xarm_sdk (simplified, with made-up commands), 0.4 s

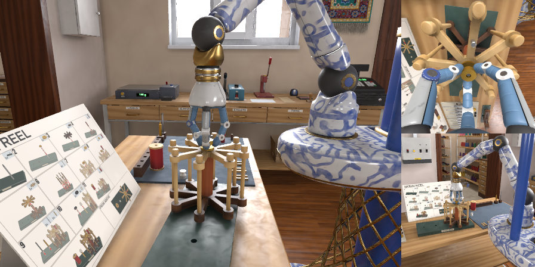R 450 254 193, 0 1 -100, -86 52 1, 19, tips 0 -17 146, 17 10 146, -14 7 146. Base. Camera 419 904 405, 7 -96 -28, -100 -7 0
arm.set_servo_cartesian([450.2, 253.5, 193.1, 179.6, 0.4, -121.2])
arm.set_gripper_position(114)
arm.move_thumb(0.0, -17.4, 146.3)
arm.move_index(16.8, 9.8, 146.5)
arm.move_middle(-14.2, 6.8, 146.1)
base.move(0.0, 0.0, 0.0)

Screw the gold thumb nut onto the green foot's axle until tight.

arm.set_servo_cartesian([448.2, 253.5, 193.8, 179.7, 0.4, -173.8])
arm.set_gripper_position(27)
arm.move_thumb(0.0, 4.9, 133.7)
arm.move_index(-10.6, -6.2, 127.7)
arm.move_middle(12.7, -6.2, 128.1)
base.move(-0.2, -0.1, 0.0)
